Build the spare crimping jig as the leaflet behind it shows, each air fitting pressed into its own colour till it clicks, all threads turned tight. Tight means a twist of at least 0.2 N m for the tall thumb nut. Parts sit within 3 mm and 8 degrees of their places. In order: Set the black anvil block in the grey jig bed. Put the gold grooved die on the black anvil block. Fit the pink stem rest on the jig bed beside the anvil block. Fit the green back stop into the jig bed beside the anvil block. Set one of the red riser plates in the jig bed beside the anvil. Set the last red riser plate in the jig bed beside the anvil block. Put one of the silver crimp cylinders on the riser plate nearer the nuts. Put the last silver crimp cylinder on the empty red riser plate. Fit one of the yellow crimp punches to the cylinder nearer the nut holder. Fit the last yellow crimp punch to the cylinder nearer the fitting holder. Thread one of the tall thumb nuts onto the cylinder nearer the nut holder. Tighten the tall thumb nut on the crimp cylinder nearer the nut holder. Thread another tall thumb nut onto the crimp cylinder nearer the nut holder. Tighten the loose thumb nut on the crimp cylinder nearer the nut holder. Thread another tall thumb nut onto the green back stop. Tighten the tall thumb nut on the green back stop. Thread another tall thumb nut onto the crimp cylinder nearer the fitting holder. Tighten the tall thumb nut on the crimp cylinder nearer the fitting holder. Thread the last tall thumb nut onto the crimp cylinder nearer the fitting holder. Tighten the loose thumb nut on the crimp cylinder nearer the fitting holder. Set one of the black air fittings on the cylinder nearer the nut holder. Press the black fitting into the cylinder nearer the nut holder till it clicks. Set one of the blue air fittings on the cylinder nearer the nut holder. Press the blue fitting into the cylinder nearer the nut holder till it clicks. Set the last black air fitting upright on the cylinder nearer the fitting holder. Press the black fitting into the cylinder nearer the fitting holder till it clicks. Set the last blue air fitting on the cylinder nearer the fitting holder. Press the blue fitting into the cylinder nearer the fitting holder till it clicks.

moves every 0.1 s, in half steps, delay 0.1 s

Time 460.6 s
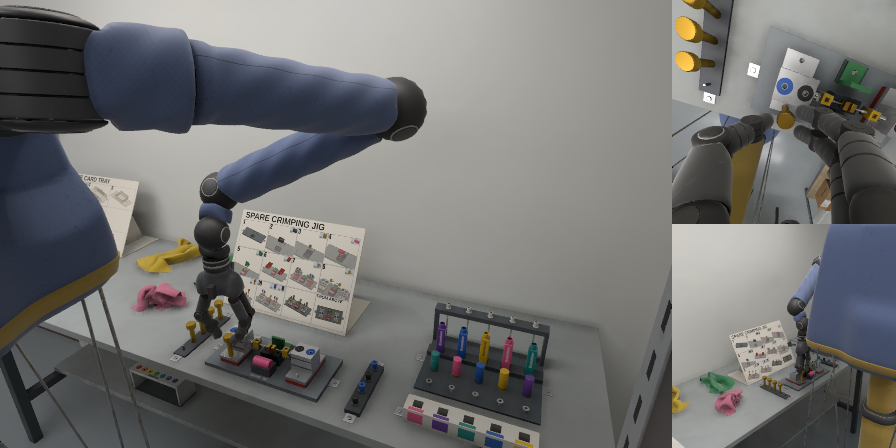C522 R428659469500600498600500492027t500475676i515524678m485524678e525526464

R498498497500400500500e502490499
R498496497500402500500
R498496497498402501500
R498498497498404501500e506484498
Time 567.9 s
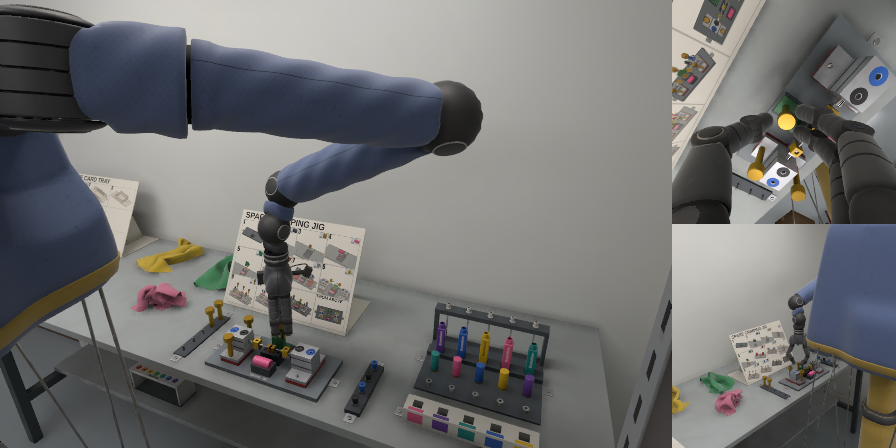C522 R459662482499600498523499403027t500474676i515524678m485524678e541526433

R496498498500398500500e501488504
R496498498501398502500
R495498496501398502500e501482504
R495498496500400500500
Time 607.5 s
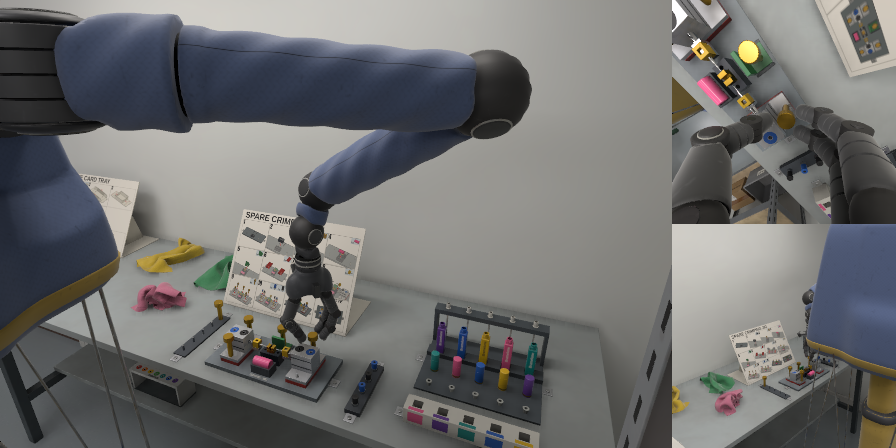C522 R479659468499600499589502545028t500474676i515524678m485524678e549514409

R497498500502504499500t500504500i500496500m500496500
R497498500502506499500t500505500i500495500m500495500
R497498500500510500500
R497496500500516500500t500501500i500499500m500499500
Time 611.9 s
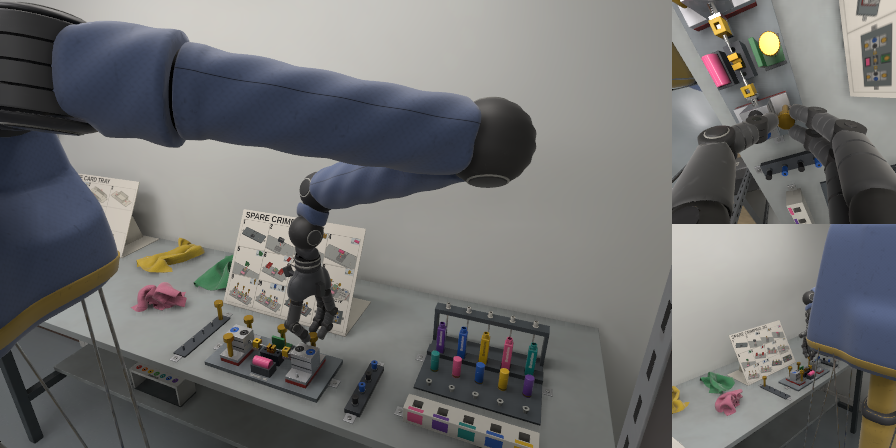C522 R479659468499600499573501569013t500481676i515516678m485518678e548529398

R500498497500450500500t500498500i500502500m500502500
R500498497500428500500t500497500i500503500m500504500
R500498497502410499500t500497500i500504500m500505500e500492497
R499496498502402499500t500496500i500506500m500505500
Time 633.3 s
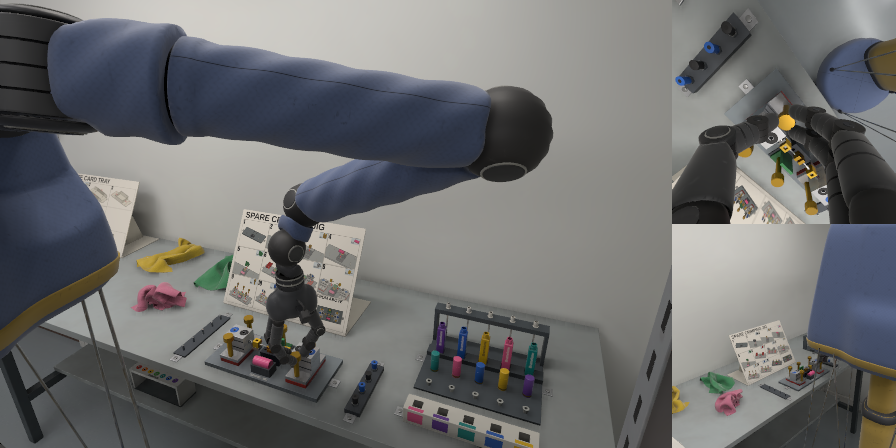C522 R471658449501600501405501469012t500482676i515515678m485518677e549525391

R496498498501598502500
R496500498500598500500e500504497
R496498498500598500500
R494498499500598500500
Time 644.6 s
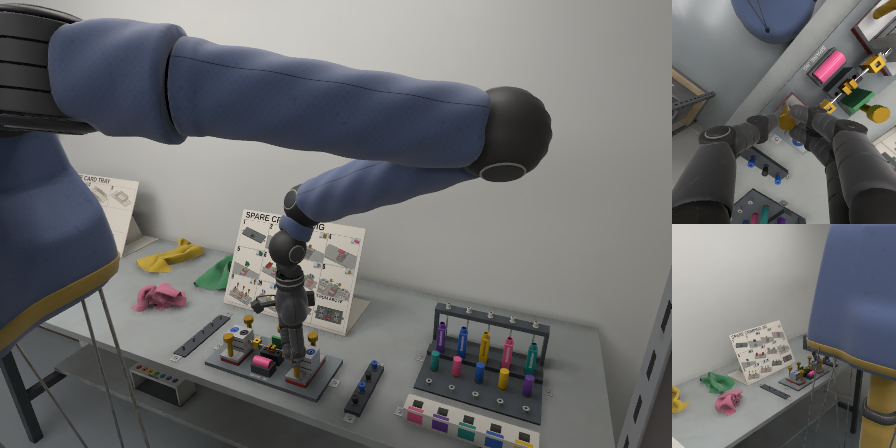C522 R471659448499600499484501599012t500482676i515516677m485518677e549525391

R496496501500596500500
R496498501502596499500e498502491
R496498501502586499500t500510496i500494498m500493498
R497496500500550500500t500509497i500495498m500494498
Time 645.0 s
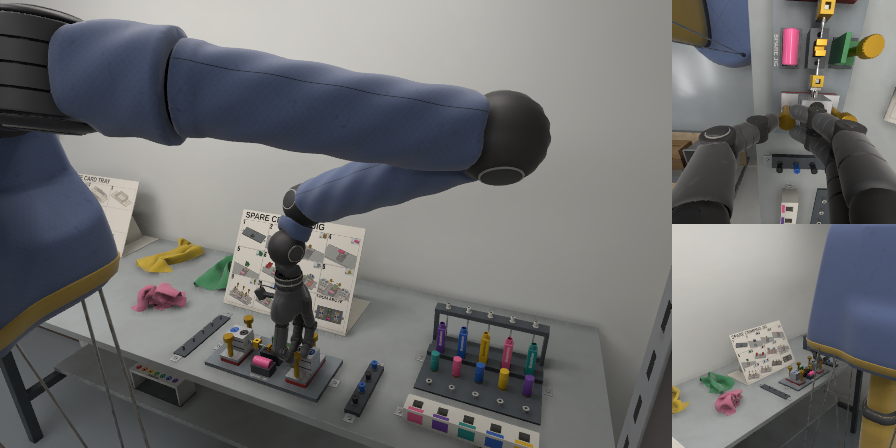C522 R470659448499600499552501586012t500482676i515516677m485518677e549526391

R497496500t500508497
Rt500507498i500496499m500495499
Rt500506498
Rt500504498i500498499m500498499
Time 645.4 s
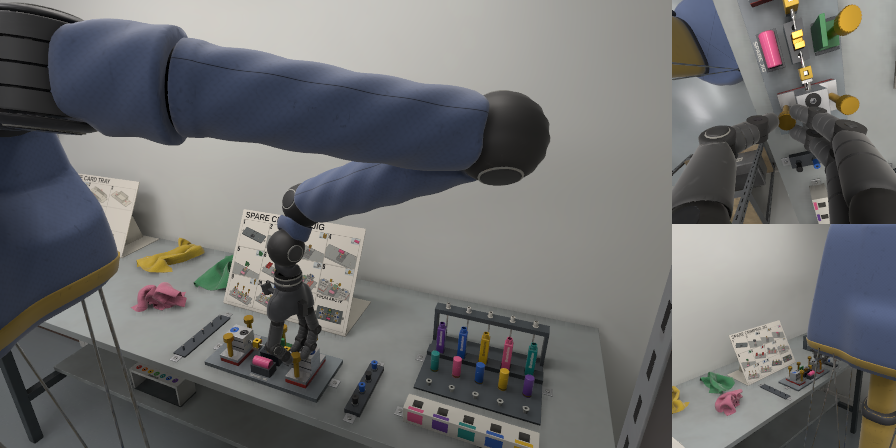C522 R470659448499600499569501572013t500482676i515517678m485518678e549526391

R500496500500492500500t500501500i500499500m500499500
R500496500500482500500t500499500i500501500m500501500
R500496500500464500500t500498500i500502500m500502500
R499496498500446500500t500497500i500504500m500504500
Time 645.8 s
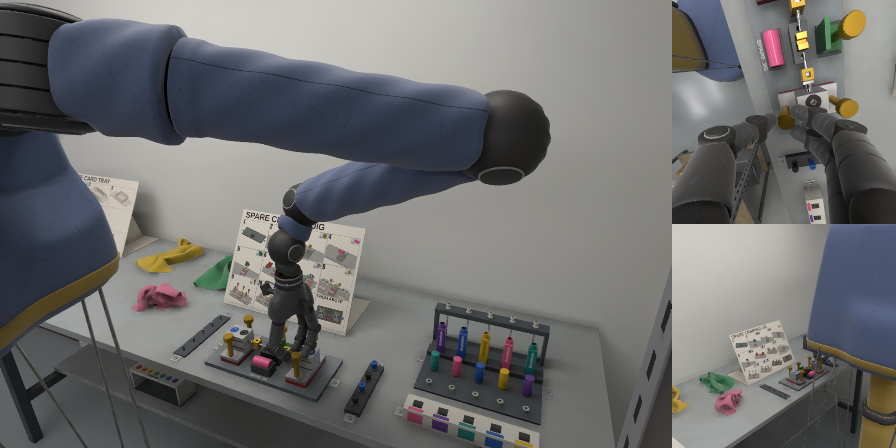C522 R470659449499600499563501578016t500480677i515518678m485519678e549526391

R499498498500426500500t500496500i500506500m500505500e500492497
R499498498502410499500t500495500
R500496500502404499500t500497500
R499496498499404498500i500502500e504494495
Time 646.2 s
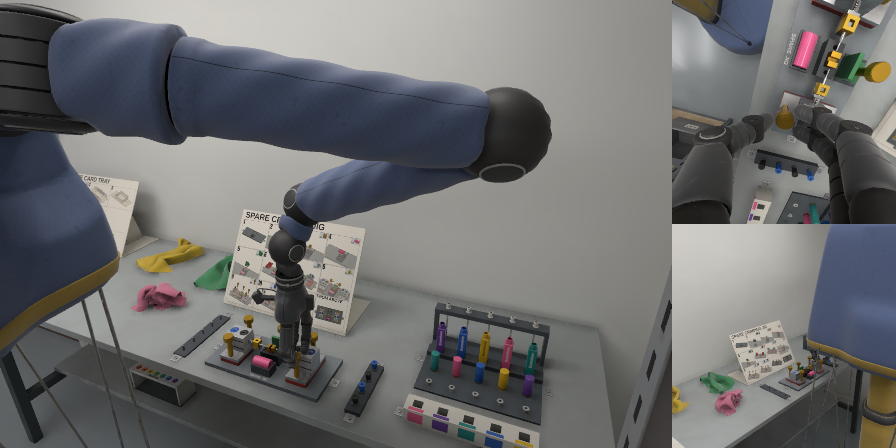C522 R471659449499600499511501599026t500475677i515523678m485524678e549525391

R499498498499402498500
R498498501500404500500e500492497
R498498501500402500500
R498496501500404500500
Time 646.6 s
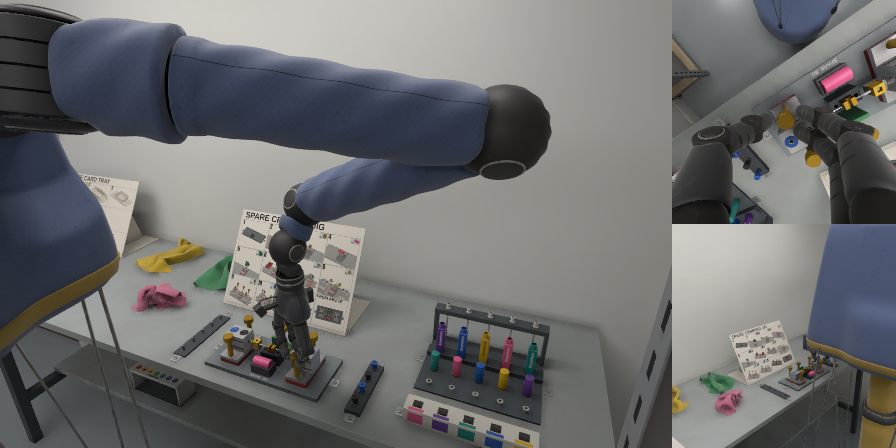C522 R471658449499600499444500583027t500474677i515524678m485524678e549524392

R499498498500404500500e501492494
R497498500500402500500
R498498501500402500500
R497496502500404500500
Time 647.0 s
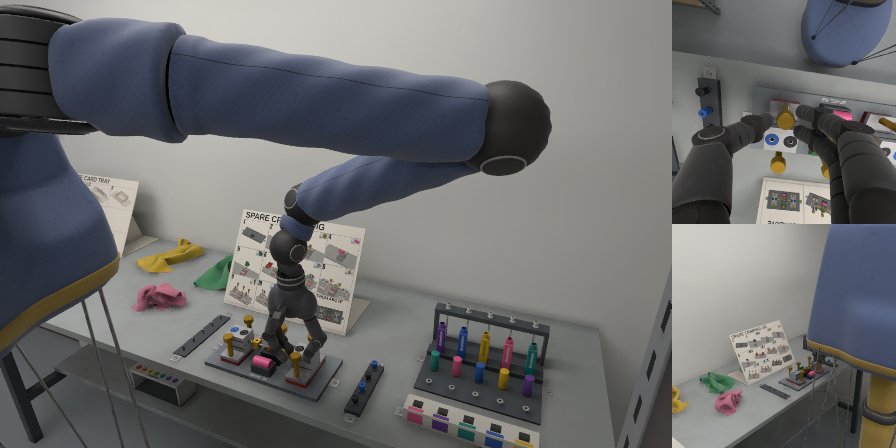C522 R471659449499600499404499526027t500474677i515524678m485524678e549523393

R497496502500402500500e501490502
R497498502500400500500
R497498502502398499500
R496498501502398499500
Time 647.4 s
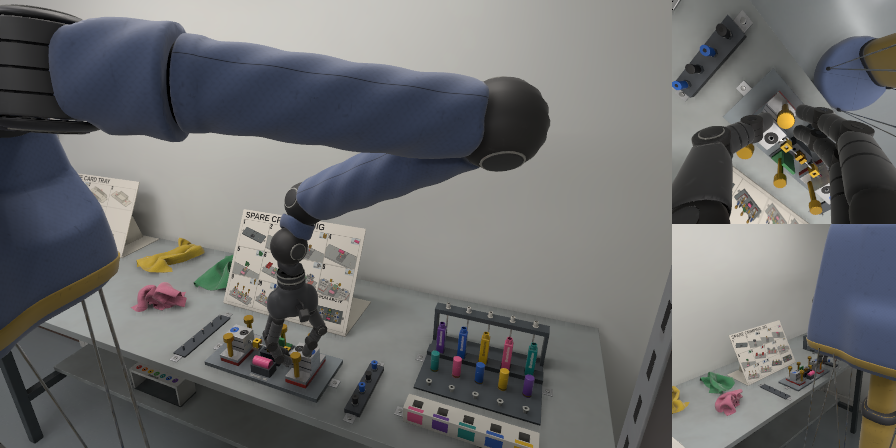C522 R471659450499600499410498456027t500474677i515524678m485524678e549522394

R496496498500400500500e500492500
R494496499499400498500
R496496501500398500500
R496498501500398500500e500494497
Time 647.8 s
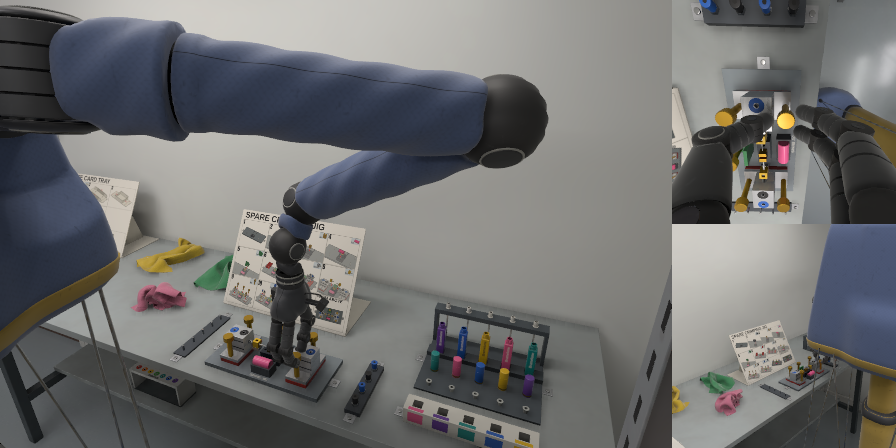C522 R471658450500600499463499407027t500474677i515524678m485524678e549521396

R496498498500400500500
R494498499500398500500
R494498499500400500500e502496496
R494498499500400500500
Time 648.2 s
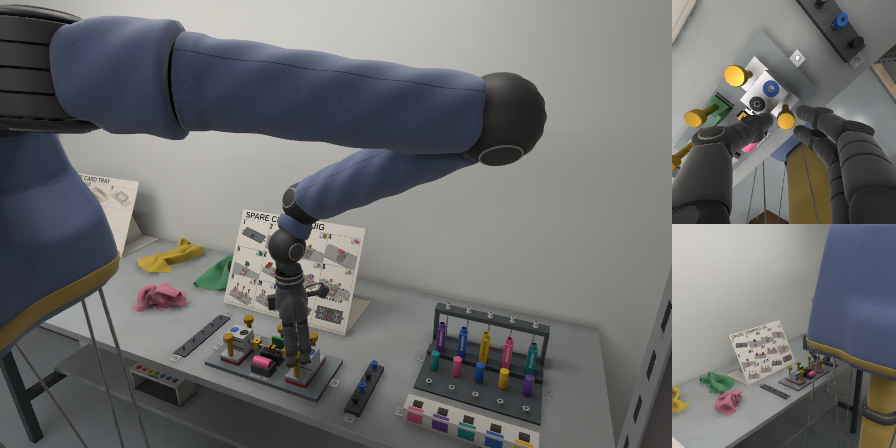C522 R470659450499600499535499406027t500474677i515524678m485524678e549521397

R496496498500400500500e504490495
R496496498500402500500
R496496498500402500500
R496498495500404500500e503494490
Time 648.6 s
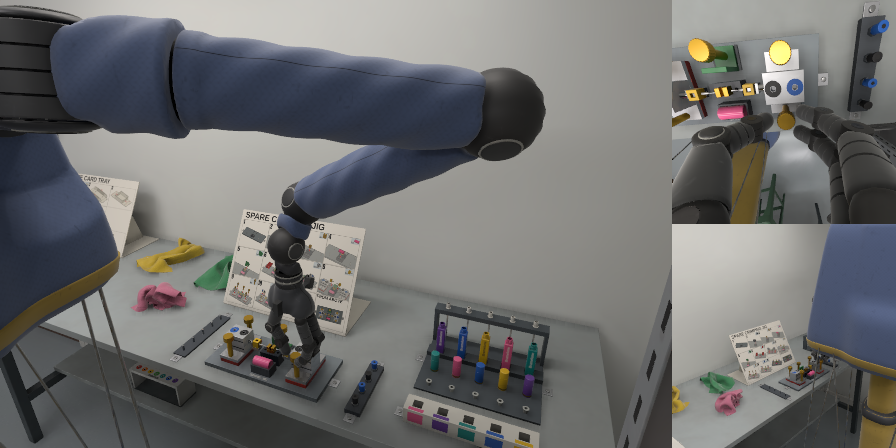C522 R470658450499600499588500452027t500474677i515524678m485524678e549519398

R498498497500404500500
R498498497500420500500
R496498498500442500500
R496498498500454500500e502494493
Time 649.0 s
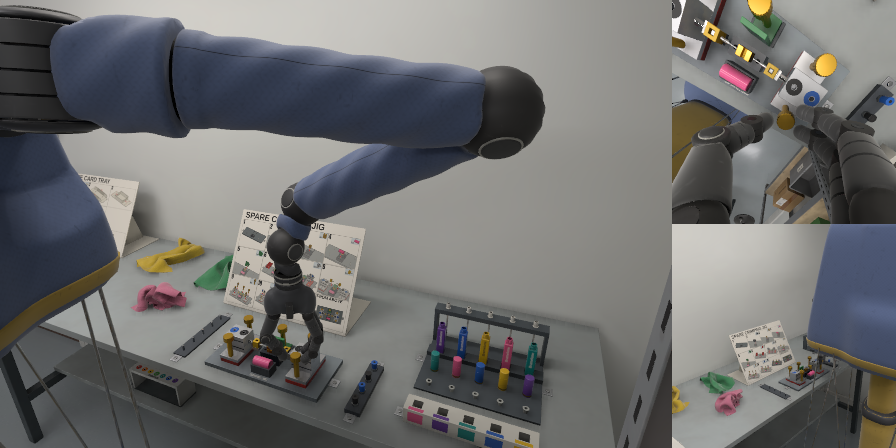C522 R470659449500600499599501513027t500474677i515524678m485524678e549519399

R496498498500458500500
R499496498500458500500
R499496498500460500500e502478506
R499496498500474500500
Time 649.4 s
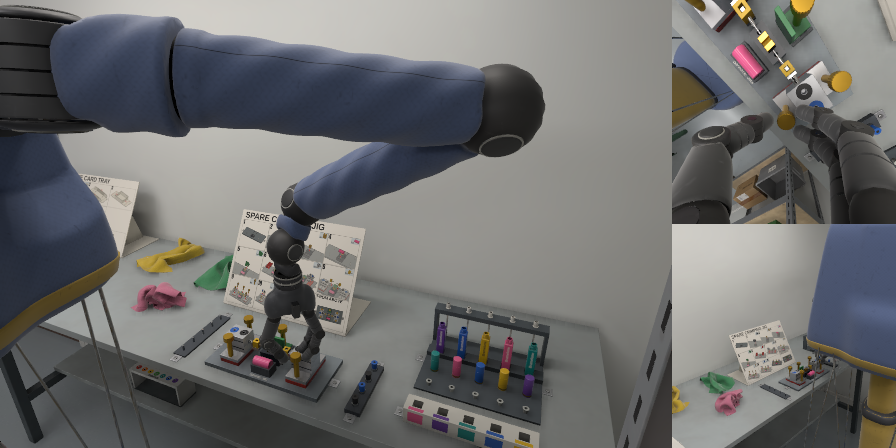C522 R470659449499600499590501543027t500474677i515524678m485524678e549518399

Re501484504
hold
hold
R494498499500502500500t500504500i500497500m500496500
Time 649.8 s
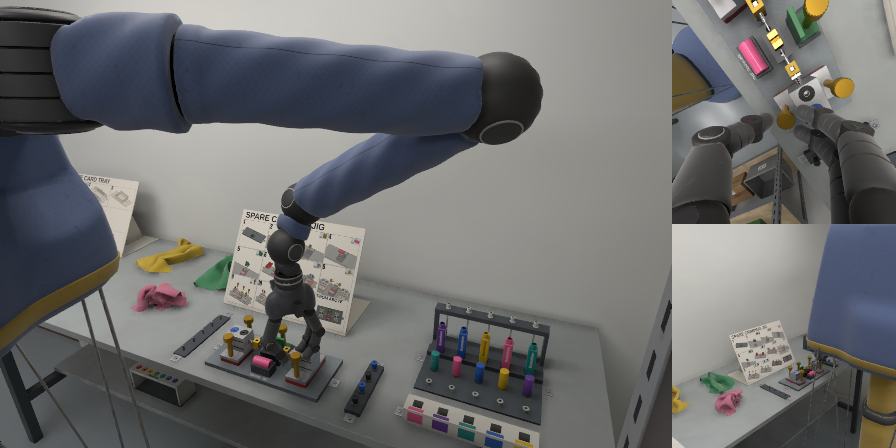C522 R470658449499600499587501549027t500474677i515524678m485524678e549515402

R494498499500504500500t500506500i500495500m500495500e501514479
R494498499500508500500m500495500e502518473
R496500498500516500500i500495500m500496500e500518474
R497498500502536499500t500507497i500495498m500494498
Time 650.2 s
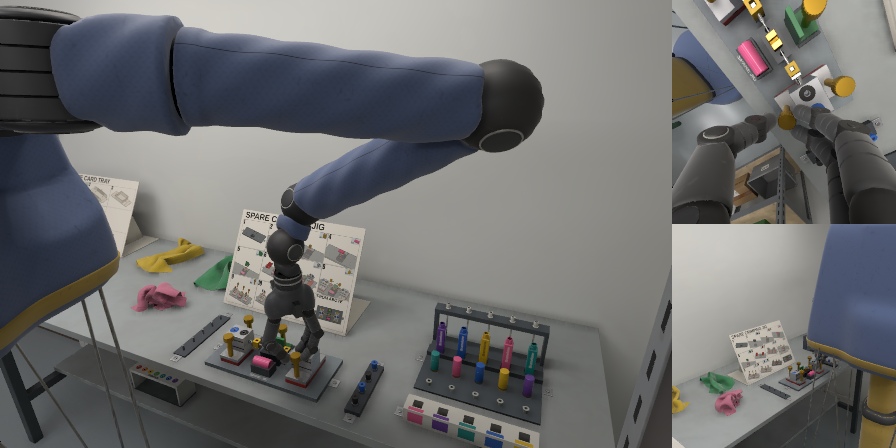C522 R470659449499600499589501546018t500480677i515520678m485521678e549517400

R498498501502560499500t500513494i500491496m500489496
R497498502500580500500t500510495i500494497m500492496
R497496502500592500500t500512496i500492498m500490497e498504491
R497496502500598500500t500516494i500489497m500487496
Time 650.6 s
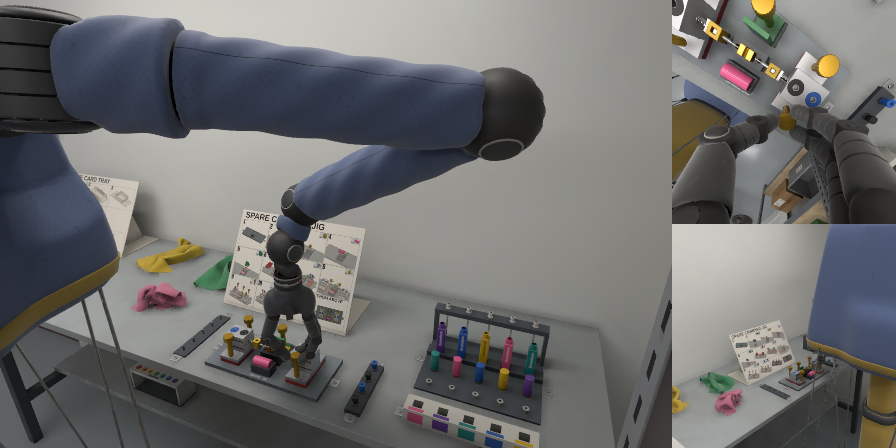C522 R470659449499600499600501501013t500482675i515517677m485519677e549519398

R498496501500600500500t500520491i500485495m500483494e502500486
R498496501500600500500t500518492i500486495m500484494
R498496501500602500500t500516493i500489496m500487495
R498496501500600500500t500512495i500492497m500490496e500502487
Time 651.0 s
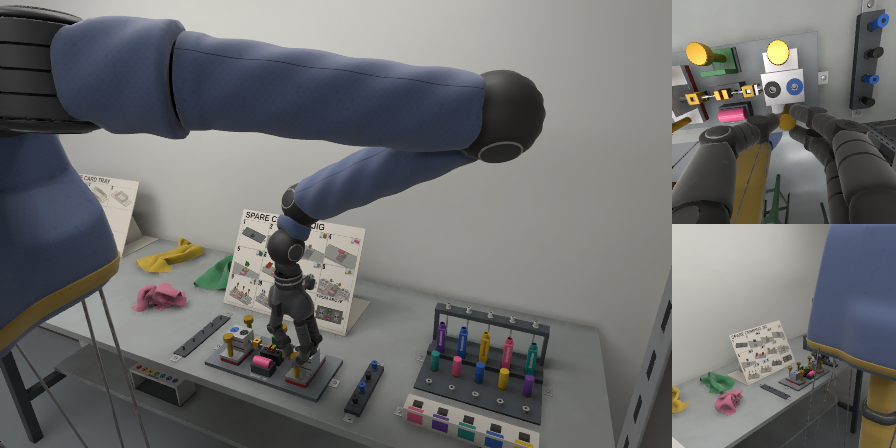C522 R470659450499600499575500434012t500483676i515517677m485518678e549520398

R499496498500600500500t500510496i500494498m500491497
R499496498500600500500t500509497i500495498m500492498
R499496498500600500500t500508497e499502486
R499496498500600500500m500493497
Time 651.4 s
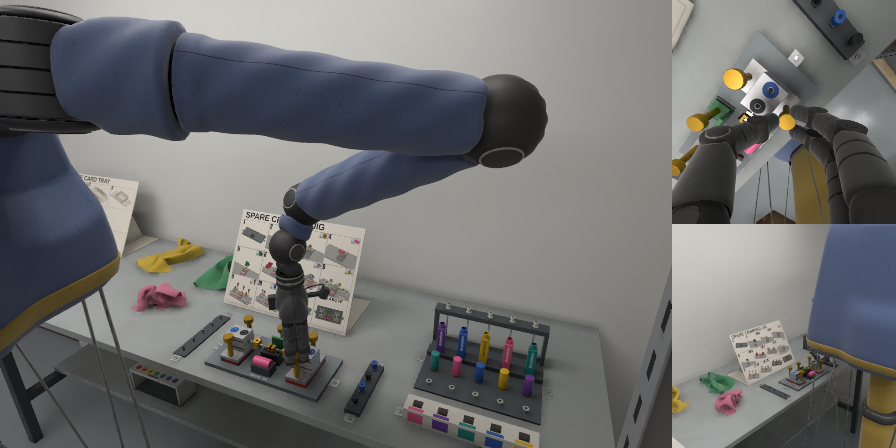C522 R471659450499600499512499401013t500482676i515517677m485518678e549521396

R499496498500600500500t500507498i500496499m500494498
R498496497500602500500t500506498i500497499e499502486
R498496497500602500500m500495498
R496498498500602500500t500506498
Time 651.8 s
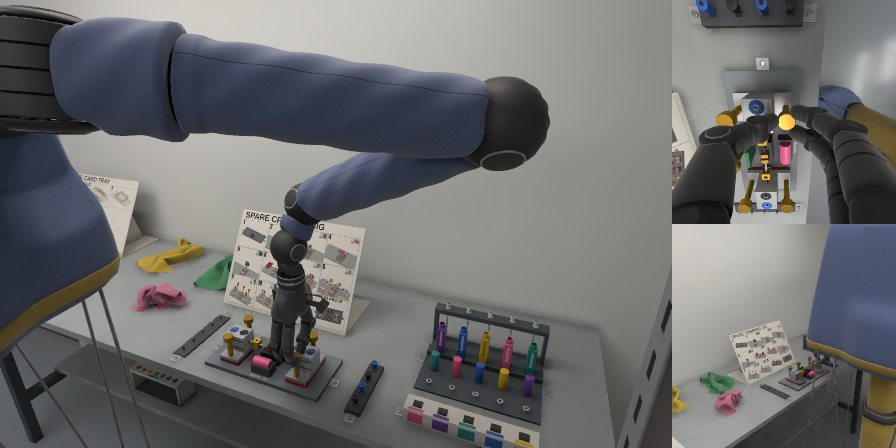C522 R471659450499600499443499418013t500482676i515517677m485518678e549522395

R496498498500600500500t500505498i500498499m500496499e500502487
R496496498500600500500
R496496498500600500500
R496498498500600500500e500502487
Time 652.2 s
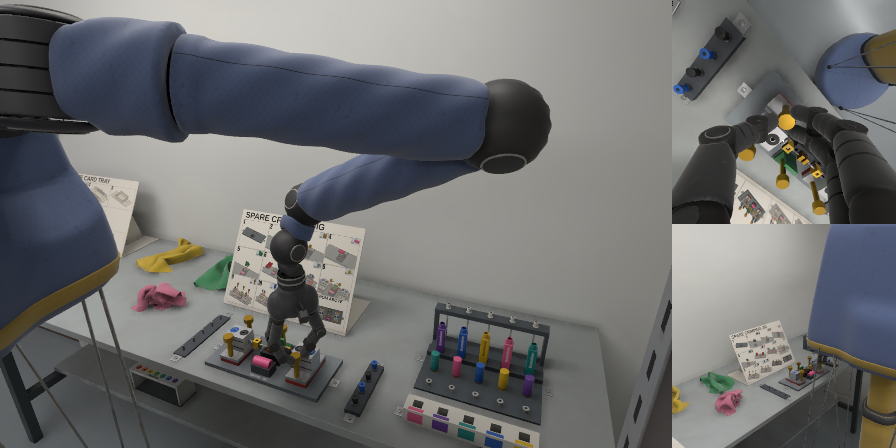C522 R471659449499600499403499477014t500481676i515517677m485518678e549522393

R496498498500600500500
R496496498500600500500t500506498
R496496498500600500500
R494498499500602500500e501502489
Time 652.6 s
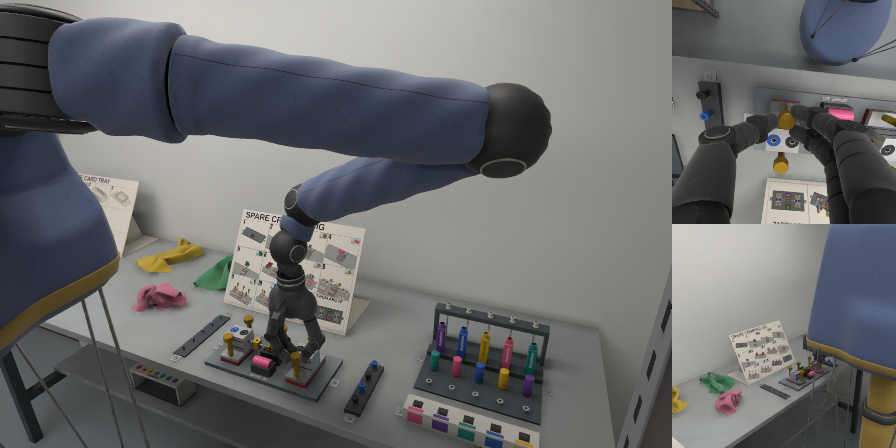C522 R471659449499600499412500547014t500481676i515517677m485518678e549524392

R494498499500600500500m500495498
R494496499500598500500
R494496499500598500500e500502487
R494498499500596500500
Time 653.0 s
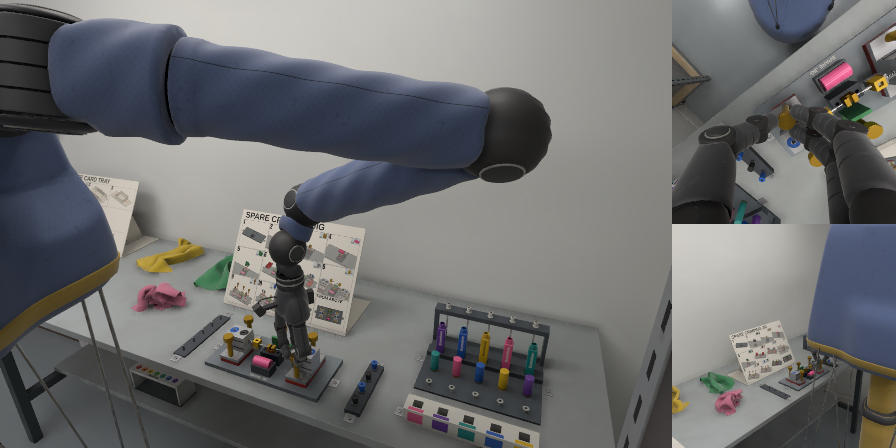C522 R471659448499600499464501593014t500481676i515517677m485518678e549525391

R494498499500598500500e501498492
R494498499500598500500
R494498502500596500500
R496496501500596500500t500507497i500497499
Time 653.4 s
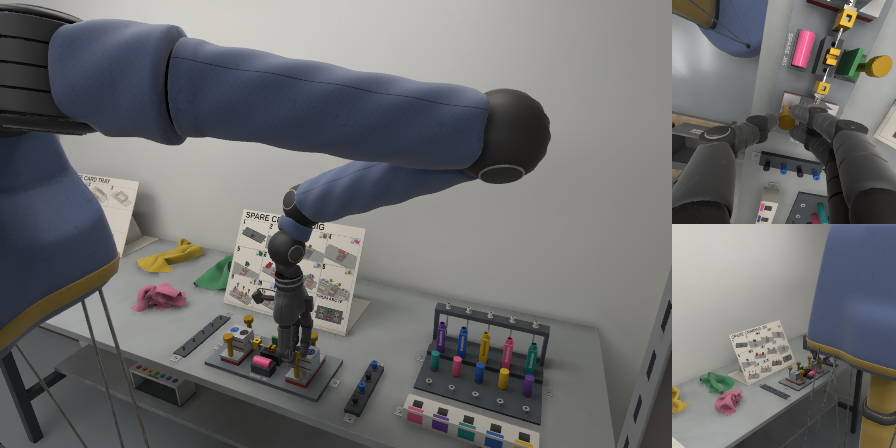C522 R470659448499600499533501594014t500481676i515517677m485518678e549525391

R496496501502576499500e500500490
R496498501502538499500
Rt500508497i500496499m500494498
R497496500t500506498i500497499m500495498
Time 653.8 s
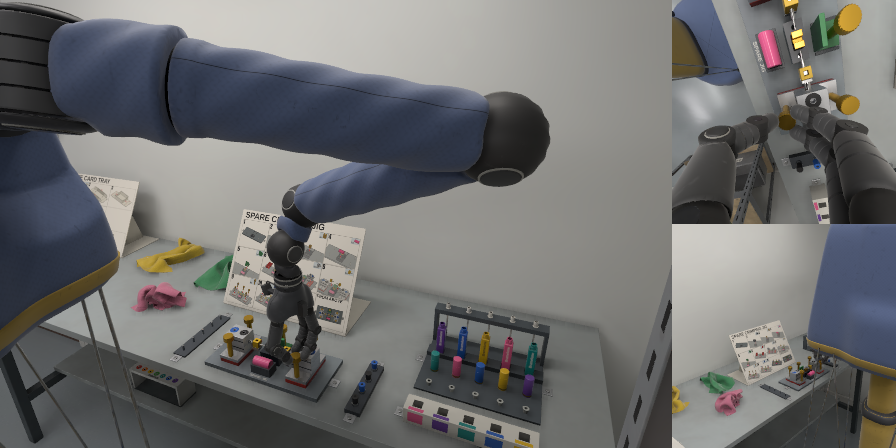C522 R470659448499600499570501571013t500482676i515517677m485518678e549526391

Rt500508497i500496499m500494498
R497496500500496500500t500504499i500498500m500497499
R498496501500490500500t500500499i500499500m500499500
R498496501500476500500t500498500i500501500m500502500
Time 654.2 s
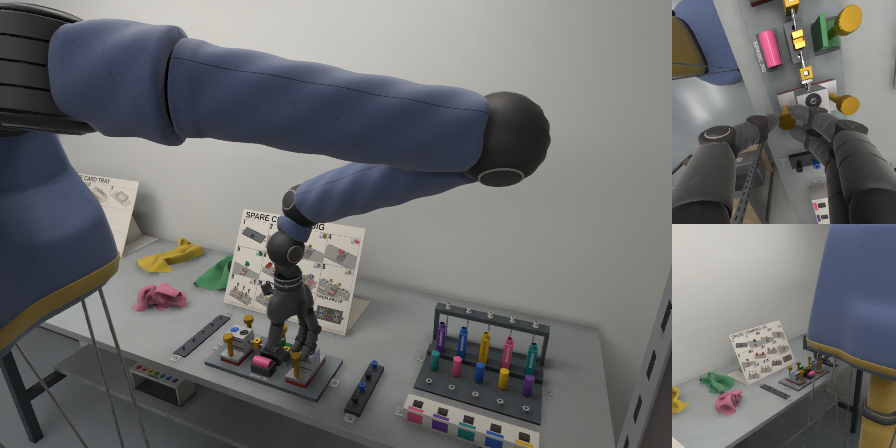C522 R470659448499600499569501573014t500481676i515518678m485518678e549526391

R500496500500460500500t500497500i500503500m500503500
R499496498499440498500t500497500i500505500m500505500
R499496498499420498500t500496500i500505500m500505500e503492498
R499498498500408500500t500496500i500504500
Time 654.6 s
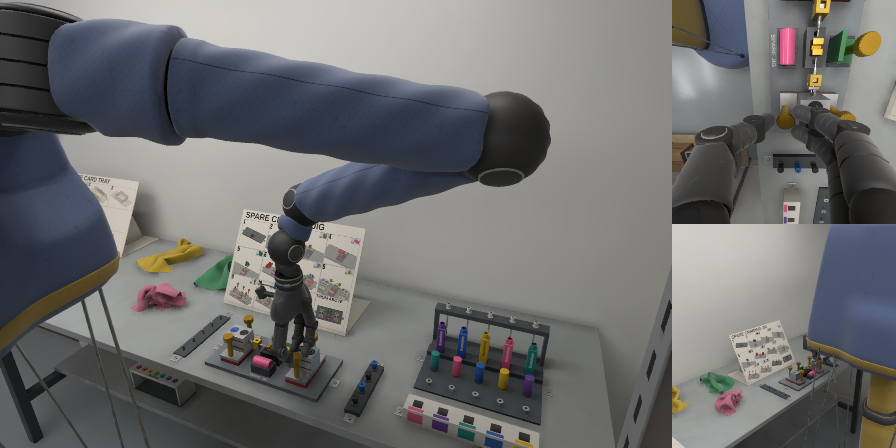C522 R470659449499600499540501592021t500478676i515521678m485522678e549526391

R499498498500402500500
R498498497500402500500i500502500e502492493
R499496498500404500500
R500496500500404500500
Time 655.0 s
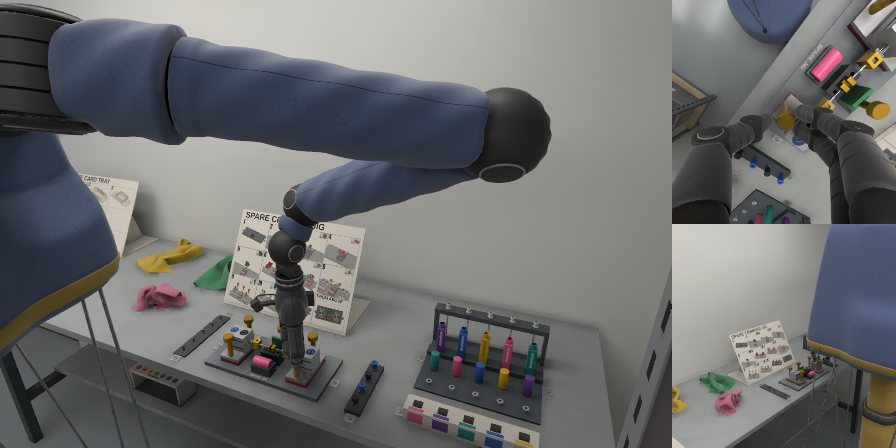C522 R471659448499600499472501596028t500474676i515524678m485525678e549525391

R498496501500402500500e499494496
R498498501500402500500
R500498503500402500500
R498498501500404500500e500494497
